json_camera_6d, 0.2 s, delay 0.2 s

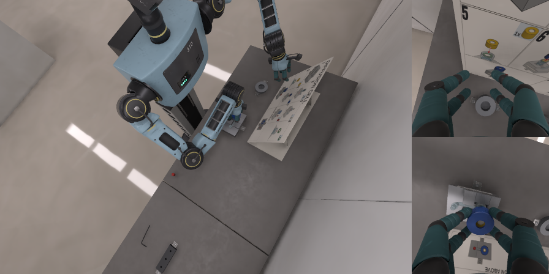R 151 -114 962, 19 29 94, 32 -92 22, 27, tips 19 -22 131, 19 22 130, -19 22 130, -19 -22 131. L 385 -308 947, 49 36 79, -30 92 -23, 36, tips 19 26 131, 19 -26 131, -19 -25 131, -19 26 131. Base. Camera 995, -19 -29 -94
{"right": {"position": [0.151, -0.114, 0.962], "rotation": [-0.930, -0.255, 0.266, 0.315, -0.923, 0.219], "gripper": 0.027, "thumb": [0.019, -0.022, 0.131], "index": [0.019, 0.022, 0.130], "middle": [-0.019, 0.022, 0.130], "ring": [-0.019, -0.022, 0.131]}, "left": {"position": [0.385, -0.308, 0.947], "rotation": [0.817, 0.123, -0.564, -0.300, 0.925, -0.233], "gripper": 0.036, "thumb": [0.019, 0.026, 0.131], "index": [0.019, -0.026, 0.131], "middle": [-0.019, -0.025, 0.131], "ring": [-0.019, 0.026, 0.131]}, "base": [0.000, 0.000, 0.000]}

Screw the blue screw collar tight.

{"right": {"position": [0.152, -0.115, 0.961], "rotation": [-0.936, -0.239, 0.260, 0.299, -0.927, 0.225], "gripper": 0.013, "thumb": [0.019, -0.021, 0.131], "index": [0.019, 0.020, 0.130], "middle": [-0.019, 0.020, 0.130], "ring": [-0.019, -0.020, 0.131]}, "left": {"position": [0.385, -0.308, 0.947], "rotation": [0.817, 0.123, -0.564, -0.300, 0.925, -0.232], "gripper": 0.036, "thumb": [0.019, 0.027, 0.131], "index": [0.019, -0.026, 0.131], "middle": [-0.019, -0.025, 0.131], "ring": [-0.019, 0.026, 0.131]}, "base": [0.000, 0.000, 0.000]}
